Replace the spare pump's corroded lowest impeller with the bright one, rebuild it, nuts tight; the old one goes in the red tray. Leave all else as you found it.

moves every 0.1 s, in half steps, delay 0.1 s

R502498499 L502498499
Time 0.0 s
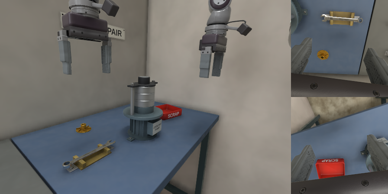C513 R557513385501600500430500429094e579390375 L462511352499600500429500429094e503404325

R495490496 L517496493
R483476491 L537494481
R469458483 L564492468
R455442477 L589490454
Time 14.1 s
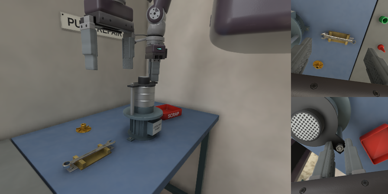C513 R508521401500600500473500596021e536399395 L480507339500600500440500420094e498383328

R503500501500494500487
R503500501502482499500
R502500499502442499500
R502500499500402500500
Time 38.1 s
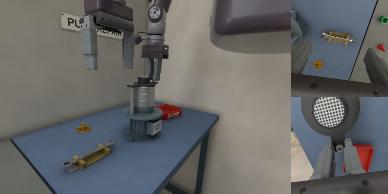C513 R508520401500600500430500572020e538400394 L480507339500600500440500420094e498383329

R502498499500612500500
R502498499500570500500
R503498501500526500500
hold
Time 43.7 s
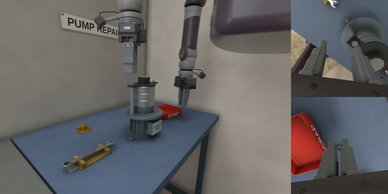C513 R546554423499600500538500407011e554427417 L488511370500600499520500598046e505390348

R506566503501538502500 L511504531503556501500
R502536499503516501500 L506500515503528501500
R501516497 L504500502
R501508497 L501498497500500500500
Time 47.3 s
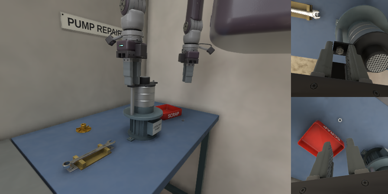C513 R548521424499600501505501400026e556394417 L488521377500600500561500579026e503399356

R502458496
R502478496
R502494496
hold
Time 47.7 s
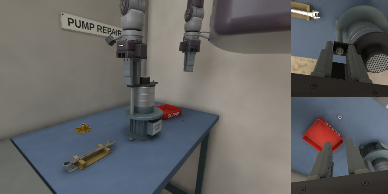C513 R548511424499600500505500400026e556385417 L488521377500600500561500579026e503399356

R501500497500500500500
hold
hold
L501500497500500500474
hold
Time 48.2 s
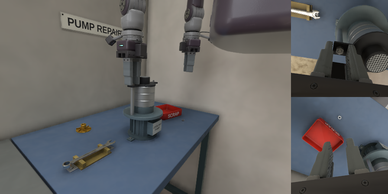C513 R548512424499600500505500400026e556385417 L488521377500600500561500579026e503399356

hold
hold
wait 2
L501498497500456500500
L501498497501412502500
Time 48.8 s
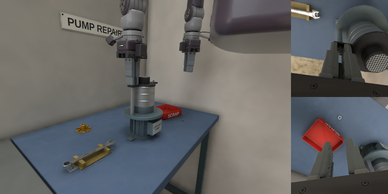C513 R548512424499600500505500400026e556385417 L488521377500600500561500579011e503399356

L501498497501394502500
L501498497501392502500
L501498497500390500500
L501498497500390500500
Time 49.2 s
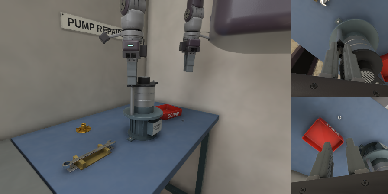C513 R548512424499600500505500400026e556385417 L488521377500600500493500600011e503399356

L501498497500388500500
L501498497500388500500
L501498497498388501500
L499498498498390501500
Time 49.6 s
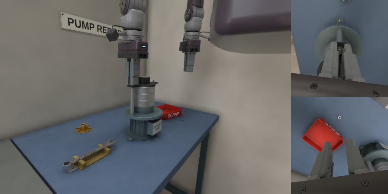C513 R548512424499600500505500400026e556385417 L488521377500600501422500562011e503398355

L499498498498390501500
L499498498499390498500
L499498498499390498500
L499498498499388498500
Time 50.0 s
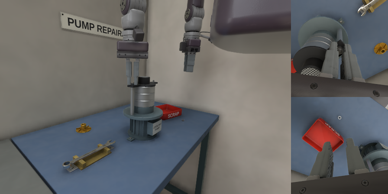C513 R549512424499600500505500400026e556385417 L489521377500600501401500485011e503398355

L499498498499388498500
L499498498499388498500
L499498498499390498500
L499498498499390498500
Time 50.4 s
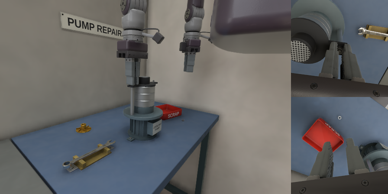C513 R549512424499600500505500400026e556385417 L489521377499600501445500416011e503398356

L499498498499390498500
L499498498499388498500
L499498498499388498500
L499498498499390498500
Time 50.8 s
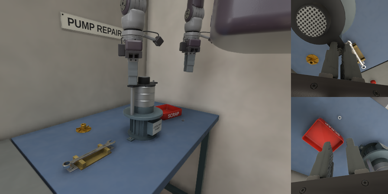C513 R548512424499600500505500400026e556385417 L489520377500600501525501403011e503398356

L498498497499390498500
L498498497499390498500
L498500497499388498500
L500500496499396498500
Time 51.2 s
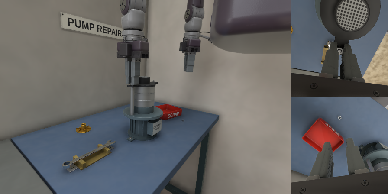C513 R549512424499600500505500400026e556385417 L489520377500600501588501453011e503398356

L500500496499436498500
L501500497499476498500
hold
hold
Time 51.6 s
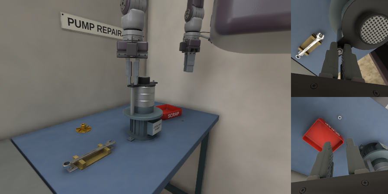C513 R548512424499600500505500400026e556385417 L489520377500600501600500501011e503398356

L501498497500500500500
hold
hold
hold
L501498497499552498510
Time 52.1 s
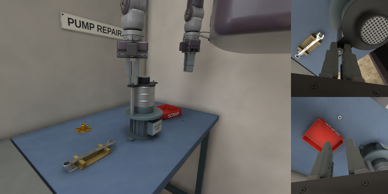C513 R548512424499600500505500400026e556385417 L489520377500600501600500502011e503398356

L500498496500602500500
L500498496500618500500
L501498497500620500500
L502498499500620500500
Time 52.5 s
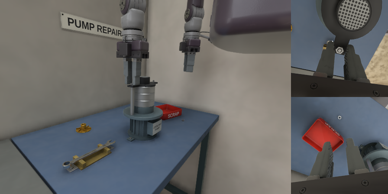C513 R548512424499600500505500400026e556385417 L488520377500600501578501437021e503398355

L502498499500620500500
L501500497500620500500
L501500497500620500500
L501498497500620500500
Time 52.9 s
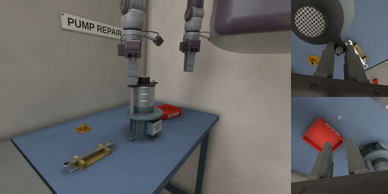C513 R548512424499600500505500400026e556385417 L488520377500600500499500400021e503398355

L502498499500620500500
L502498499500620500500
L501498497502620499500
L501498497502620499500
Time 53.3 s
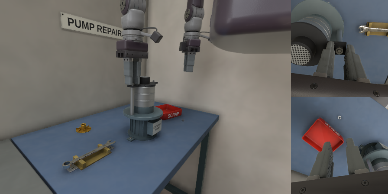C513 R548512424499600500505500400026e556385417 L488520377500600500421500439021e503398355

L501500497501620502500
L500500500501620502500
L502498499500620500500
L501498497500620500500
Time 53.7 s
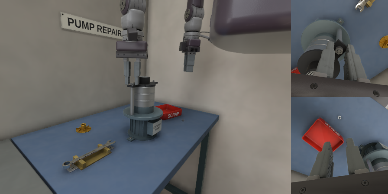C513 R548512424499600500505500400026e556385417 L488520377500600501403500523021e503399355

L501498497500620500500
L501498497500620500500
L501498497500620500500
L501500497503620501500
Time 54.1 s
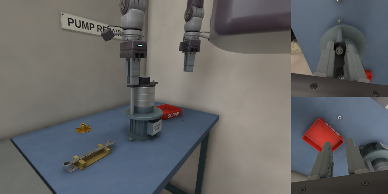C513 R548512424499600500505500400026e556385417 L488520377500600500457500590021e503399355

L502500499503620501500
L502498499500620500500
L502498499500612500500
L501498497500570500500
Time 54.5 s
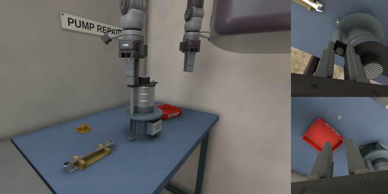C513 R548512424499600500505500400026e556385417 L488520377500600500544500590021e503399355

L501498497500526500500
hold
hold
L501498497501492502487
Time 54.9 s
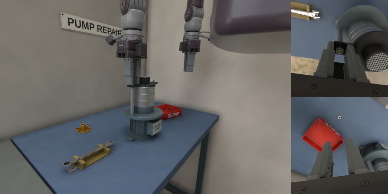C513 R548512424499600500505500400026e556385417 L488520377500600500562500579021e503399355

L501498497501480502500
L502498499500442500500
L501498497500404500500
L501498497500386500500
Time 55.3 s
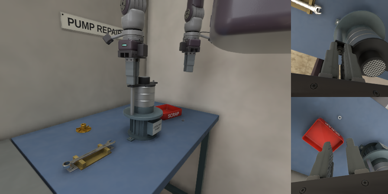C513 R548512424499600500505500400026e556385417 L488520377500600500535500594011e504399355

L501498497500382500500
L501498497500380500500
L501498497500380500500
L501498497500382500500
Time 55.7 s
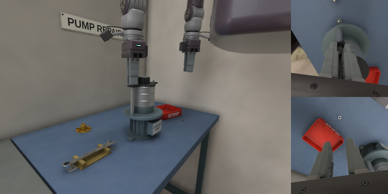C513 R548512424499600500505500400026e556385417 L489520377500600500450500586011e504399355

L501498497500382500500
L501498497500382500500
L501498497500382500500
L501498497500380500500
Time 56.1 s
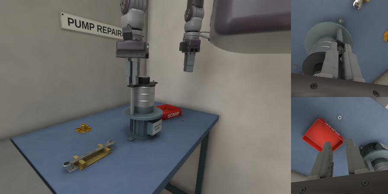C513 R548512424499600500505500400026e556385417 L489520377500600500401500516011e504399355

L501498497500380500500
L501498497500382500500
L501498497500382500500
L501498497500382500500
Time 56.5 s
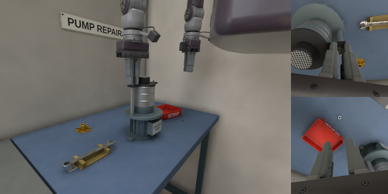C513 R548512424499600500505500400026e556385417 L489520377500600501425500433011e504399355

L501498497500382500500e494498506
L501498497500380500500
L501498497500380500500
L501498497500382500500
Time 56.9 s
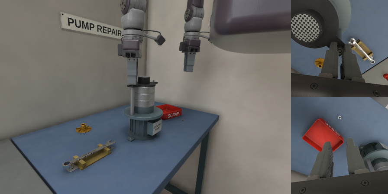C513 R548512424499600500505500400026e556385417 L489520377499600501505501400011e503398356

L501498497499382498500
L501498497499382498500
L501498497500380500500
L501498497500380500500
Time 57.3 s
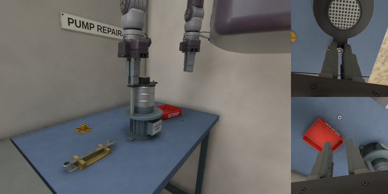C513 R548512424499600500505500400026e556385417 L489520377500600500580500440011e503398355

L501498497500390500500
L501498497500432500500
L501498497500474500500
hold
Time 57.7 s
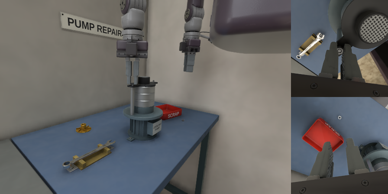C513 R548512424499600500505500400026e556385417 L489520377500600501600500500011e503398355

hold
L501498497500550500510
L501498497500600500509
L501498497500618500500
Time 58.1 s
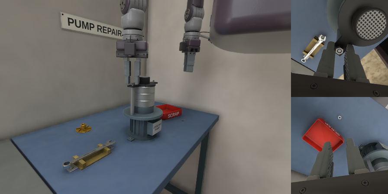C513 R548512424499600500505500400026e556385417 L489520377500600501597500476021e503398355

L501498497500620500500
L501498497500620500500
L501500497500620500500
L502500499500620500500
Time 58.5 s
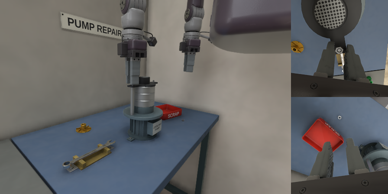C513 R548512424499600500505500400026e556385417 L488520377500600500542500409020e503398355

L502498499502620499500
L499498498502620499500
L499498498500620500500
L501498497500620500500
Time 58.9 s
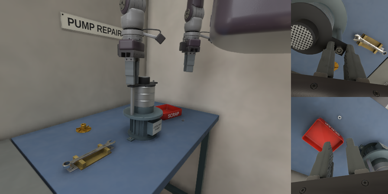C513 R548512424499600500505500400026e556385417 L488520377500600501456501410020e503398355

L502498499500620500500
L502500499500620500500
L501500497500620500500
L501498497500620500500
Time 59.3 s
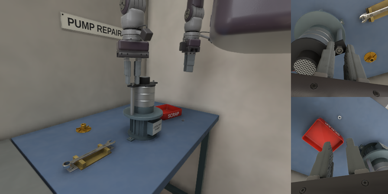C513 R548512424499600500505500400026e556385417 L488520377500600500402500479020e503398355

L501498497502620499500
L501498497502620499500
L501498497501620502500
L501498497501620502500
